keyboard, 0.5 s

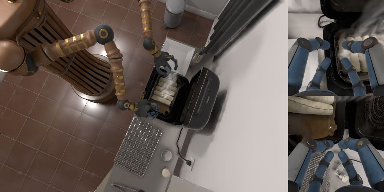R 74 1223 84, 74 67 -11, 26 -42 -87, 24, tips 0 -22 179, 22 0 178, 0 22 178, -22 0 178. L 197 1224 388, 60 67 -44, 11 -61 -78, 49, tips 0 34 179, 34 0 179, 0 -34 179, -35 0 179. Camera 1411, -1 99 16, 100 1 0

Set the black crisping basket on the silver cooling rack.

R> d26 f46 s7 L> d19 f46 s19 x44 thumb 0 -15 -4 index -17 0 -6 middle 0 18 -7 ring 18 0 -7
